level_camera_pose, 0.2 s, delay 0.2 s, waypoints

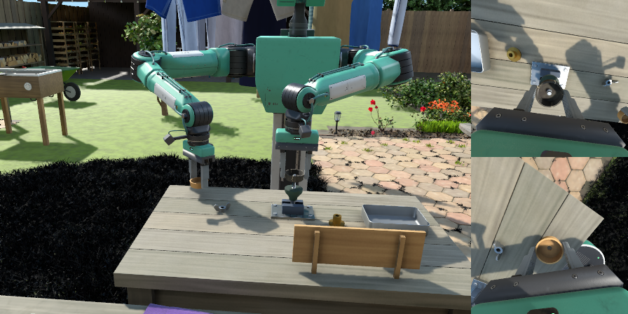R -107 457 1141, 0 100 -1, -60 1 80, 53. L 167 385 1024, 0 100 0, -99 0 13, 53. Camera 508, 0 31 95, 100 -1 0
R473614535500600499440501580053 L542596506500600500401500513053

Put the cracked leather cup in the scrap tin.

R479603533500600500440500580048 L542591506500600500401500513047
